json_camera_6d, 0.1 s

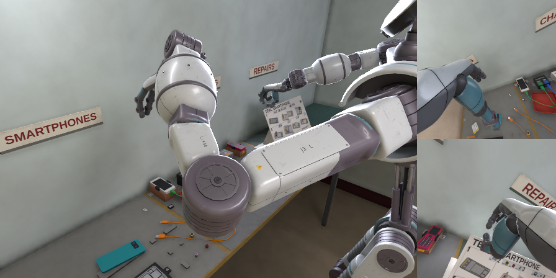R 338 -201 1658, -20 79 58, -60 -57 57, 4, tips 24 41 133, 27 76 136, 9 54 93. L -157 -79 930, 0 90 44, 85 23 -48, 119, tips 22 14 152, 30 -130 154, 6 -130 154. Base. Camera 825, 0 -90 -44
{"right": {"position": [0.338, -0.201, 1.658], "rotation": [-0.775, 0.235, -0.586, -0.599, -0.566, 0.566], "gripper": 0.004, "thumb": [0.024, 0.041, 0.133], "index": [0.027, 0.076, 0.136], "middle": [0.009, 0.054, 0.093]}, "left": {"position": [-0.157, -0.079, 0.930], "rotation": [0.528, -0.371, 0.764, 0.849, 0.229, -0.476], "gripper": 0.119, "thumb": [0.022, 0.014, 0.152], "index": [0.030, -0.130, 0.154], "middle": [0.006, -0.130, 0.154]}, "base": [0.000, 0.000, 0.000]}

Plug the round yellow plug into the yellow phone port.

{"right": {"position": [0.338, -0.201, 1.657], "rotation": [-0.775, 0.236, -0.586, -0.599, -0.566, 0.566], "gripper": 0.004, "thumb": [0.024, 0.040, 0.134], "index": [0.027, 0.076, 0.136], "middle": [0.009, 0.054, 0.093]}, "left": {"position": [-0.157, -0.078, 0.930], "rotation": [0.528, -0.371, 0.764, 0.849, 0.230, -0.475], "gripper": 0.119, "thumb": [0.022, 0.014, 0.152], "index": [0.030, -0.130, 0.154], "middle": [0.006, -0.130, 0.154]}, "base": [-0.002, -0.031, -0.043]}
